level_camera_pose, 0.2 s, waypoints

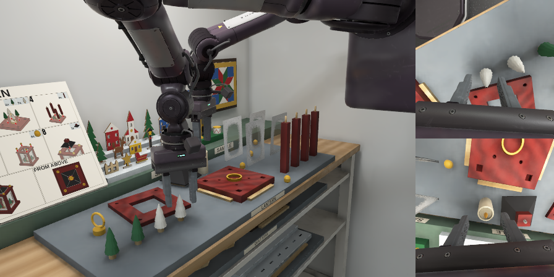R -24 266 1000, 0 100 0, -43 0 -90, 56. L -69 320 700, 0 100 -1, -94 0 -34, 44. Base. Camera 391, -1 26 97, 100 3 0
R494567500500600500457500410056 L483580425500600499406500466044 B500500500

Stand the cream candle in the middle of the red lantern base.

R493577500500600500457500410056
